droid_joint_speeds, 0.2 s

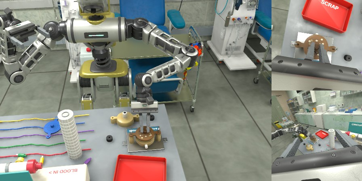R joints 35 41 35 140 -80 89 9, 326 -223 399, 65 75 -13, 75 -66 1, 110. L joints 71 51 -77 106 -129 72 58, 541 218 76, 54 0 -84, -1 -100 0, 15. Torso joints 435. Camera 1296 166 867, -79 2 -61, 3 100 -2

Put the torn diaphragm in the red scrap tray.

[-0.01, -0.01, 0.02, 0.01, 0.00, 0.01, -0.01, 0.00, 0.08, 0.03, -0.07, 0.03, 0.04, -0.01, 0.03, 1.00, 0.004]
